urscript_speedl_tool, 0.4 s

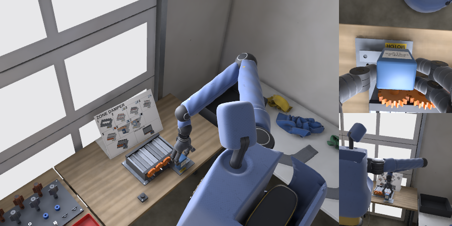R 159 1625 1193, 1 100 -1, -72 0 -70, 50, tips 0 -36 176, 15 36 178, -15 36 178. Base. Camera 1736, 4 72 69, 100 -5 0

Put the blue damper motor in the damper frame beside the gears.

speedl(in_tool([-0.006, -0.002, 0.018, 0.02, -0.01, 0.00]), a=5)
rq_move(197)
set_thumb([0.000, 0.000, 0.000])
set_index([0.000, 0.000, 0.000])
set_middle([0.000, 0.000, 0.000])
set_base([0.000, 0.000, 0.000])
